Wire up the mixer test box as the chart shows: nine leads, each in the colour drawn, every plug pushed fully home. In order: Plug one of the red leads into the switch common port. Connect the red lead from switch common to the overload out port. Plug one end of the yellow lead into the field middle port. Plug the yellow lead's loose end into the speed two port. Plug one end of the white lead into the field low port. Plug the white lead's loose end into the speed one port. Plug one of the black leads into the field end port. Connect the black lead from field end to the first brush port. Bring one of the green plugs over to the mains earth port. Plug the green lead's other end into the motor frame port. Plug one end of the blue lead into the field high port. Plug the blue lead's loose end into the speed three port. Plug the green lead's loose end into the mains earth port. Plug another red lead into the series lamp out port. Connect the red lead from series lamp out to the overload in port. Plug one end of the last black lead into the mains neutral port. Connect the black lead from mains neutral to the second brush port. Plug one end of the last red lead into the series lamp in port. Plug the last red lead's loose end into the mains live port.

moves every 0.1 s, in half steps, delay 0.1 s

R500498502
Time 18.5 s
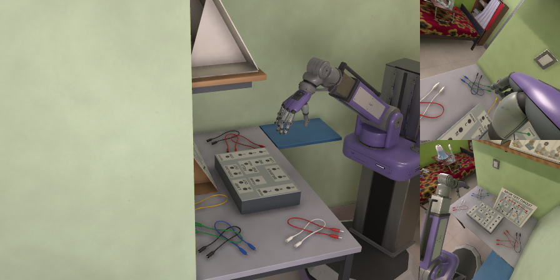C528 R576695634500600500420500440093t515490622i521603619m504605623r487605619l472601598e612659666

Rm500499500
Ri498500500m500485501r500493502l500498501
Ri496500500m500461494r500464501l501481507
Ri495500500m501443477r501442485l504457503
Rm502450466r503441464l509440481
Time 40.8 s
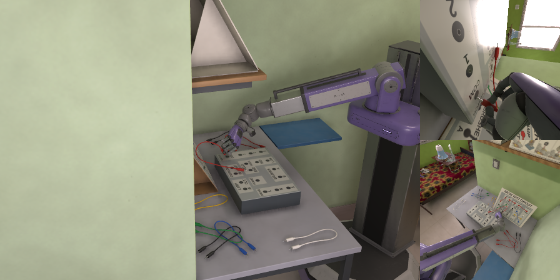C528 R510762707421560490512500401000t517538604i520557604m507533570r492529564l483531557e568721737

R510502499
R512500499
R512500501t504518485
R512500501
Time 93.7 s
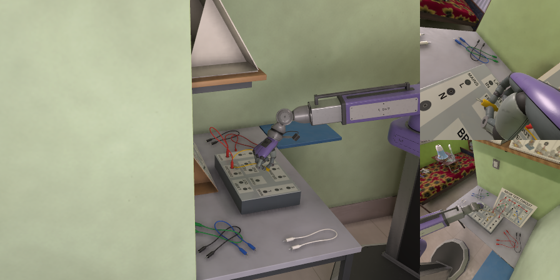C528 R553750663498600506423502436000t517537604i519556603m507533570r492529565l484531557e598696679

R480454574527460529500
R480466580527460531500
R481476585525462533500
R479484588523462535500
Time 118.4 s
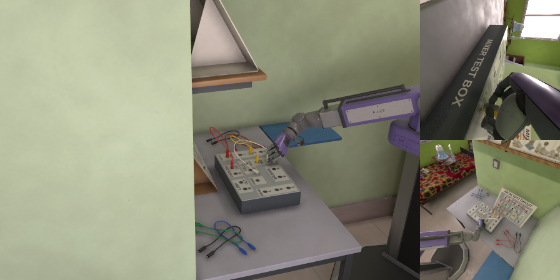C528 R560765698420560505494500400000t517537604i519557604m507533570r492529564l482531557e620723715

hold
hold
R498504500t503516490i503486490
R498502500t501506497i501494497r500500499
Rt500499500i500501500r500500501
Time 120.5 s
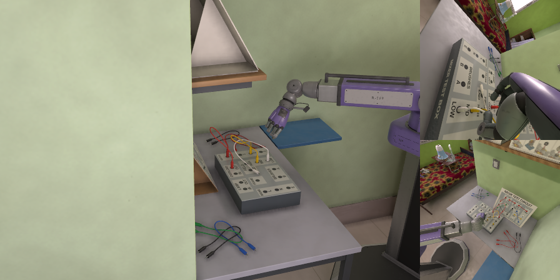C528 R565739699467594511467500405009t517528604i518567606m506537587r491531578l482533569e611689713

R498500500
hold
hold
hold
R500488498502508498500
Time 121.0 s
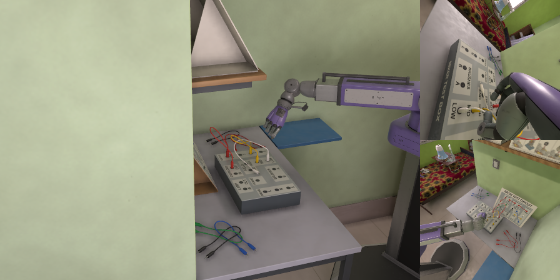C528 R564739699468594511467500406008t517528604i518567606m506536587r491531578l481532571e610689713

R498474496505518494500
R499464490507530489500
R497462488508542485500
R496460483510550481500
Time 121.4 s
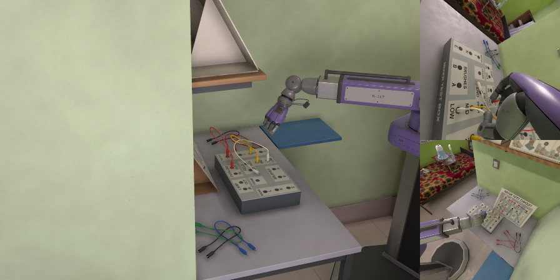C528 R564733698478595521449507414008t517528604i518567606m506536587r491531578l481532571e610682706

R496458481508556479500
R494456479506558477500
R494458479504558476500
R494458479502558476500
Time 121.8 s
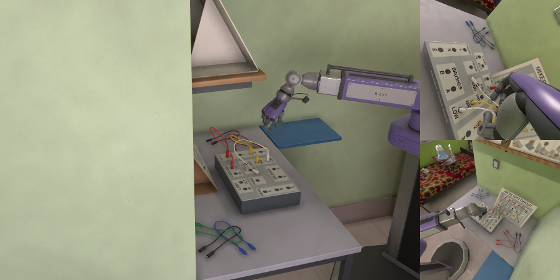C528 R564724694508596529419523446008t517528604i518567605m506536587r491531578l481532571e606672695

R494458481498560476500
R496462481496560477500
R496464483494558477500
R496466483492558479500
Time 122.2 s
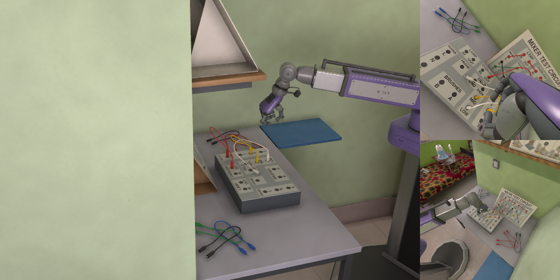C528 R564717691531593519409534477008t517528604i518567606m506536587r491531578l481532571e598664688

R495468487492558479500
R497476490490554481500
R499482492490548483500
R500490496491540487500
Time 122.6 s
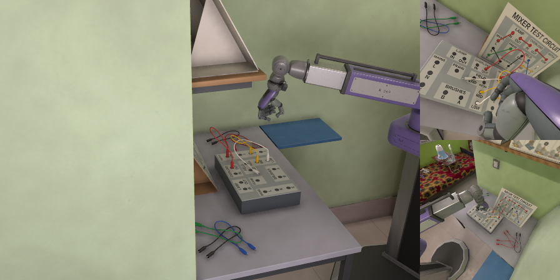C528 R564711687547588495413547513008t517528604i518567606m506536587r491531578l481532571e590659687

R500494498495530491500
R500498498496516496500
hold
hold
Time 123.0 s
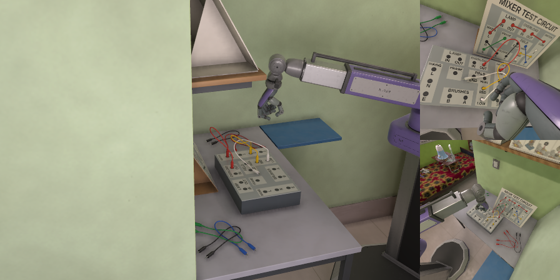C528 R564711687549586488416550520008t517528604i518567605m506536587r491531578l481532571e588658688

hold
R498488498502492504500
R494478495501484510500
R485484490502472516500
R477498486502464520500
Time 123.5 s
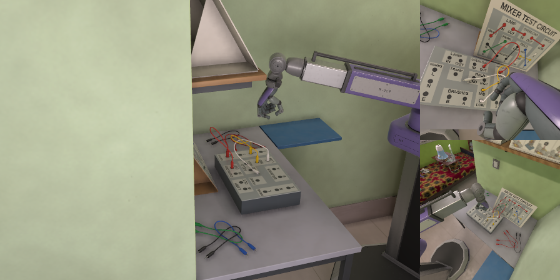C528 R563708686546589493412546514008t517528604i518567605m506536587r491531578l481532571e589656687

R466514480501458526500
R460528478499454528500
R454546475495450530500
R454562477493450529500
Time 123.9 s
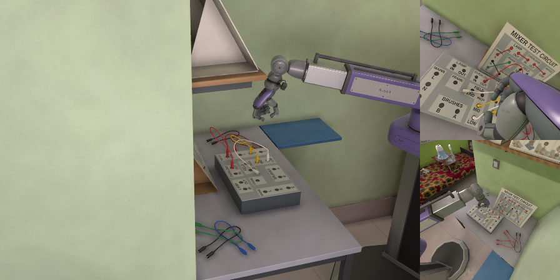C528 R553714682527596506406528481008t517528604i518567606m506536587r491531578l481532571e590662686

R458582480491454529500
R463594484489458527500
R473604489490464521500
R483610492490472517500
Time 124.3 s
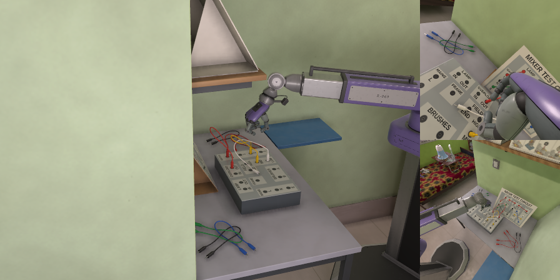C528 R545733678508600505413510452008t517528604i518567606m506536587r491531578l481532571e588680689

R490606495493482511500
R496594500495490506500
R500576500
R502556500
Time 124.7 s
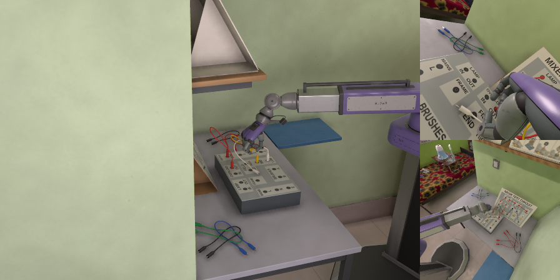C528 R543753678503600502417504444008t517528604i518567606m506536587r491531578l481532571e587698692

R502530498
hold
hold
hold
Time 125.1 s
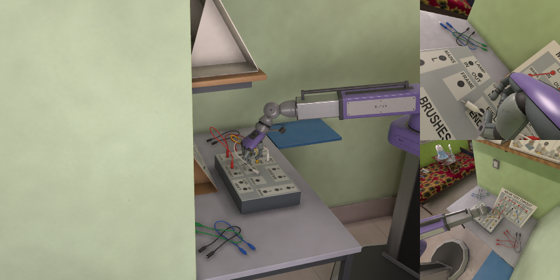C528 R543756677503600502417504444008t517528604i518567605m506536587r491531578l481532571e587702692

R504510496
R509524491500502500500
R512536485500504500500
R512538483500504502500
R509538489500504502500
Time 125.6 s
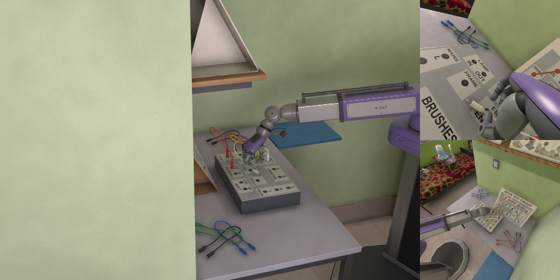C528 R545763675503600502416504445008t517528604i518567605m506536587r491531578l481532571e589707689

R506532497
R502524498
R500516500
hold
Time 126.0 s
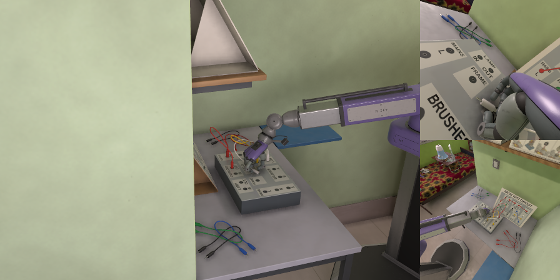C528 R545768674502600502416503446008t517528604i518566605m506536587r491531578l481532571e589712689

R502504500i499501501
Rt500502500i499499501
Rt500505500i500496500
hold
Rt500504500
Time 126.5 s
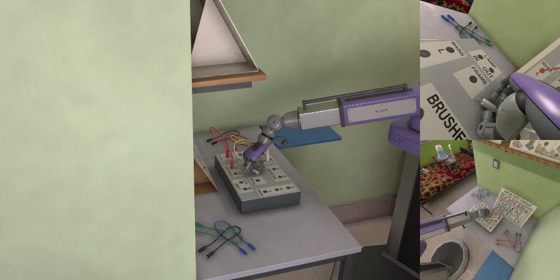C528 R545768674502600502416503446004t517531604i518564604m506536587r491531578l481532571e589712689

Ri500496501
Rt500502500
Rt500502500i500496500
Rt500503500i500496500
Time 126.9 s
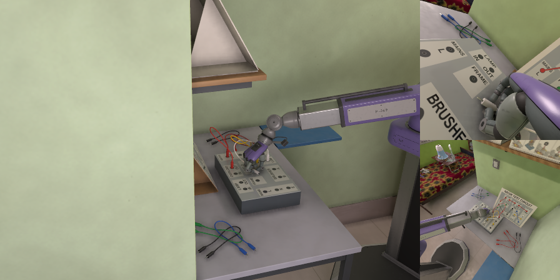C528 R545768674502600502416503446000t517535604i519560604m506536587r491531578l481532571e589712689

Rt500499499i500499500l501500500
Rt501501498i501497499m500499498r500500498l501500499
Rt501504497i501495498m500498496r500499496l502499496
Rt501506497i501495497m500498496r500499496
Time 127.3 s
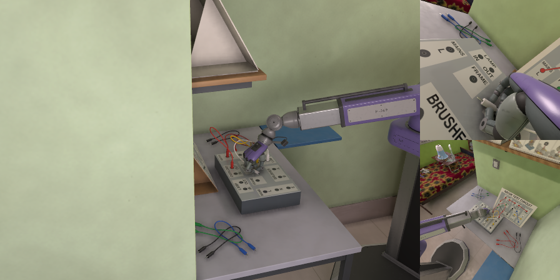C528 R545769674502600502416503447000t518536603i519559603m506535585r491531577l482532569e589712689

Rt501504498m500498496r500499496l502499496
Rm501498496r500499496l502499496
Rt500503499m501499496r500499496l501499496
Rm500499496r500499496l501499496
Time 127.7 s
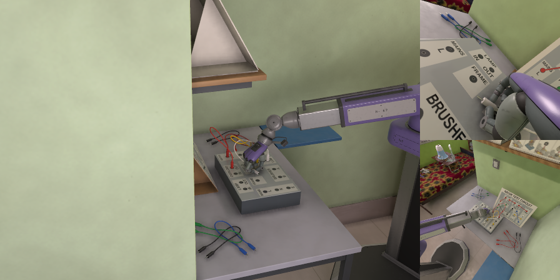C528 R545769674502600502416503447000t518537603i519559603m507533581r492530573l484530564e589712689

Rm500499496r500499496l501500497
Rm500499496r500499496l501500497
Rm500499496r500499496
hold
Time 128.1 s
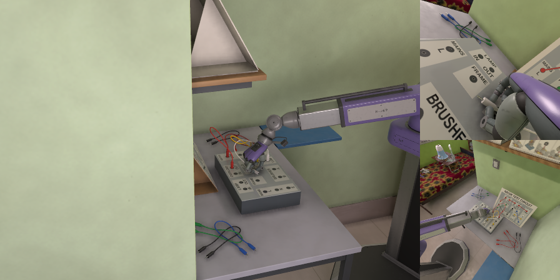C528 R545769674502600502416503447000t518537603i519559603m507532576r492529569l484530559e589712689

Rm500500497r500500496l500501499
hold
R504496500t501507496i502490495m500501498
R504488500t501513492i503485491r500501498
R502472502502498500500t501514491i503485490r500501498
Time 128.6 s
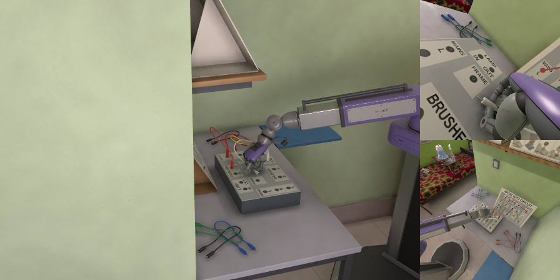C528 R545768674503600502416503446000t518537603i520558603m507532572r492528566l483531557e590711689

R500458502502496500500t502517489i503484489m500500499r500500497
R497444506508488505500t502518489
R495434512513474511500m500500499
R490432521518464518500
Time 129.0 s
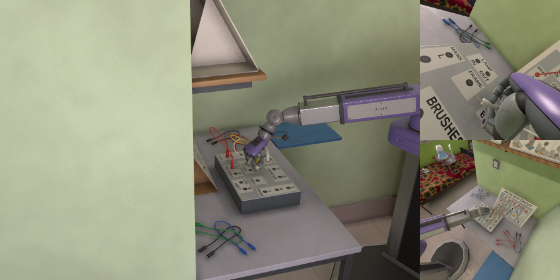C528 R544757676498600507421503439000t517537604i519556603m507532571r492529565l483531557e590702689

R485438531520456522500
R480448538522454524500
R477458544519452526500
R477470548517454528500
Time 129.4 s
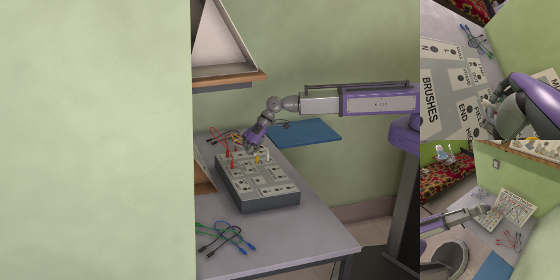C528 R540747682480597517441502420000t517537604i519557603m507532570r492529565l483531557e588694695

R477480552515454530500
R474488554513454531500
R474494556509452533500
R474502556507452533500
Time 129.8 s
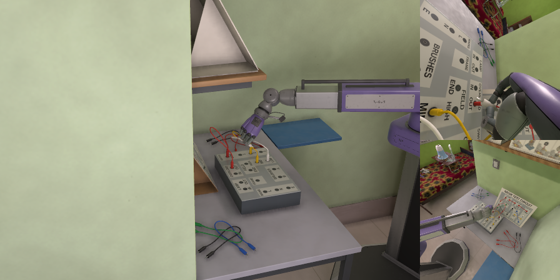C528 R534743693455588516470501405000t517537604i519556603m507532570r492529565l483531557e586695708

R474508556504452535500
R477516552500454534500
R477526552498454534500
R479540544497456532500
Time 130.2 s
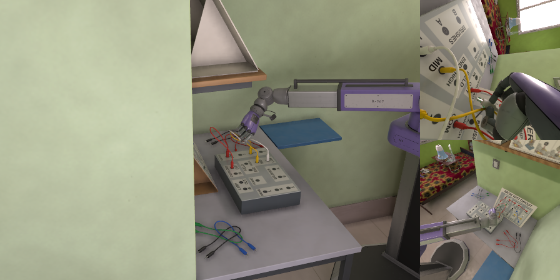C528 R528746704431572495507500400000t517537604i519556603m507532570r492529565l483531557e581704725

R484552537495460530500
R489558525496470522500
R495556512497484510500
R500542504
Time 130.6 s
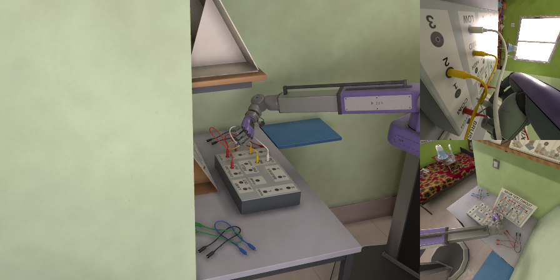C528 R525755709423560478528500404000t517537604i519556603m507532570r492529565l483531557e575718737

hold
hold
R500498498
hold
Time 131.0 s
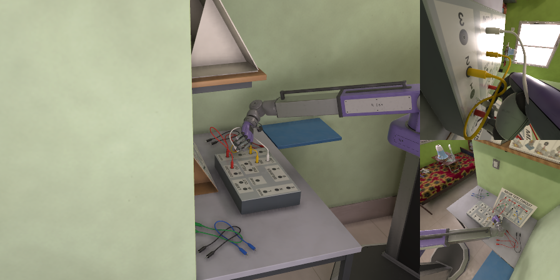C528 R525759709424560477529499404000t517537604i519556603m507532570r492529565l483531557e575720737

hold
R502504496
R505510494
R503510494
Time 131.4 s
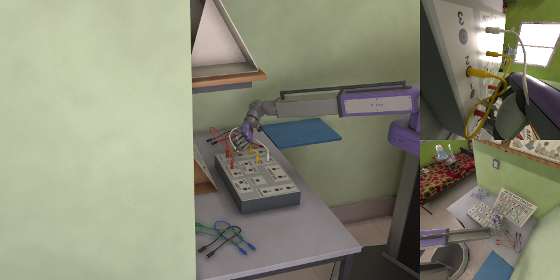C528 R525761709424560477529499404000t517537604i519556603m507532570r492529565l483531557e575721737

R502508496
R502508498
R502508500
R504504502
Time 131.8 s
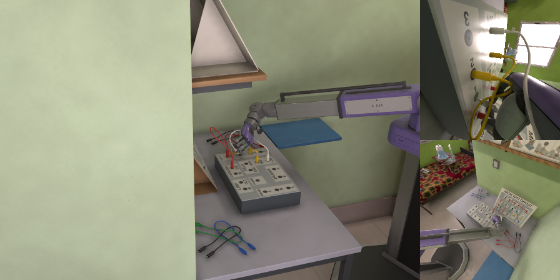C528 R525762708424560477529499404000t517538604i519557603m507532570r492529565l483531557e575723736

R508500503
R510498505
R512498505
R512498505
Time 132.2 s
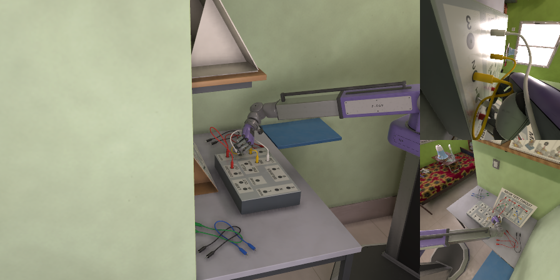C528 R526762709424561477529499404000t516538604i519557603m507532570r492529565l483531557e576723737

R512500505
R512502505
R512504505
R514504505
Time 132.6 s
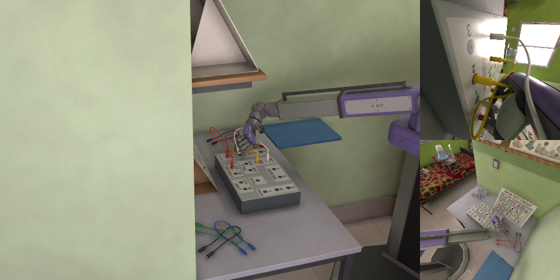C528 R528762710424560477529499404000t515538604i519557603m507532570r492529565l483531557e578722737

R512504505
R508504505
hold
hold
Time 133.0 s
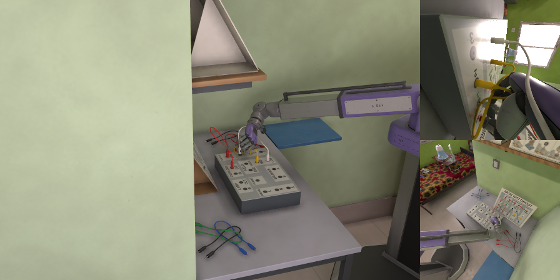C528 R529762711424560477529499404000t515538604i519557603m507532570r492529565l483531557e579723738

R504504502
R504506502
R504508502
R502510502
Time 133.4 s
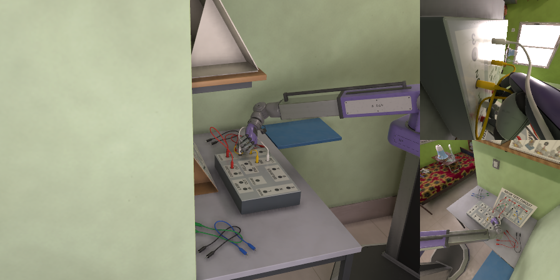C528 R529763711424560477529499404000t515538604i519557603m507532570r492529565l483531557e579723738

R502512502
R502514502
R502516502
R500518502
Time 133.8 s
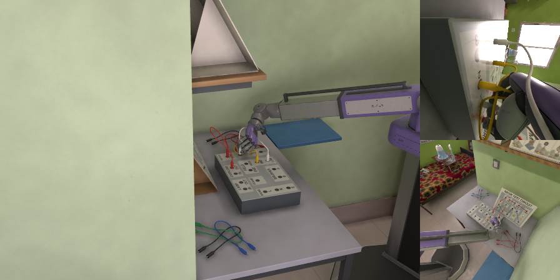C528 R530764711424560477529499404000t514538604i519557603m507532570r492529565l483531557e579725738

hold
hold
hold
R498514500
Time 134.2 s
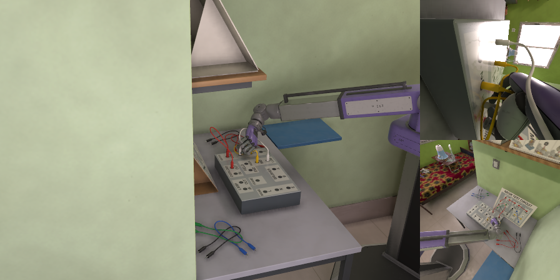C528 R530765711424560477529499404000t514538603i519557603m507532570r492529565l483531557e579725738

R498516500
hold
Rt507518489i504483488l500501500
R498514500
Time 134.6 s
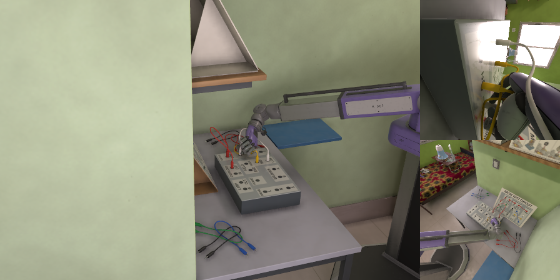C528 R530765711424560477529499404000t513538603i519557603m507532570r492529564l483532556e579725738

hold
hold
R498516500
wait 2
R498516502
R496516502
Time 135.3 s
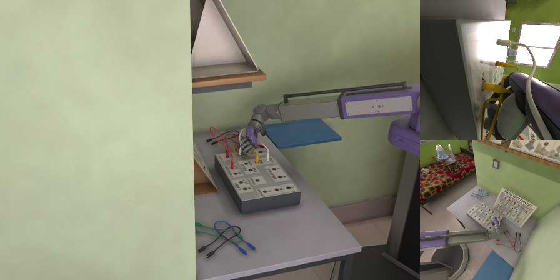C528 R530765711424560477529499404000t513538603i519557603m507532570r492529564l483532556e579726738

hold
R496516502
hold
hold
R496518502
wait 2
R496518502
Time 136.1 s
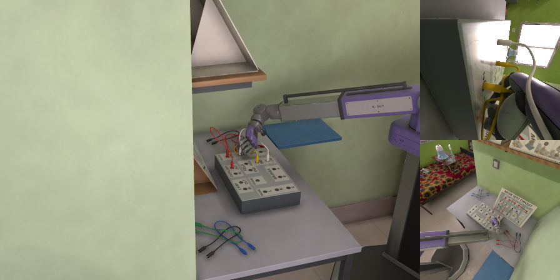C528 R530766711424560477529499404000t513538603i519557603m507532570r492529564l483532556e579726738

R496518502
hold
hold
R496520504
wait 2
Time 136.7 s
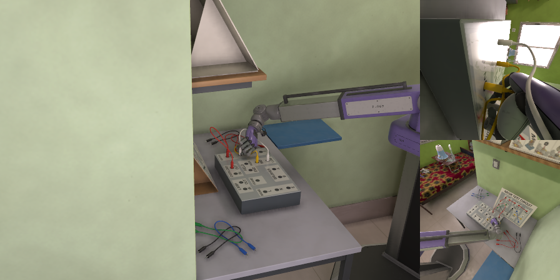C528 R530766711424560477529499404000t513538603i519557603m507532570r492529564l483532556e579727738

hold
hold
R496510502
R496506502
R498500502
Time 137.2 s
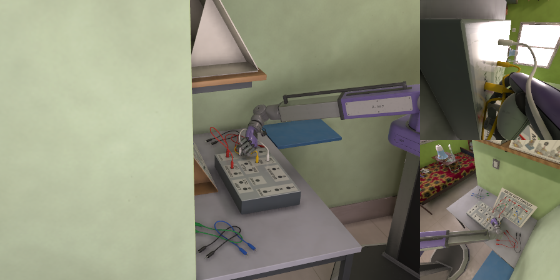C528 R530766711424561477529499404000t513538603i519557603m507532570r492529564l483532556e579726738

R500498500
R500496500
R500496500
hold
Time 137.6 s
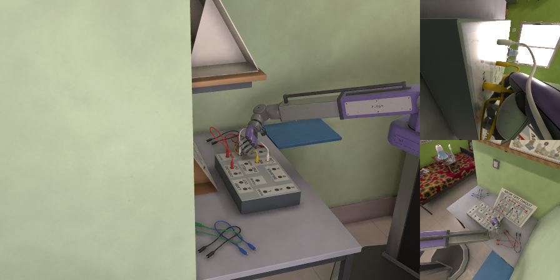C528 R530766711424561477529500404000t515538604i519557603m507532570r492529564l483532556e579725738

hold
R500494500
R500492500
R500492500
hold
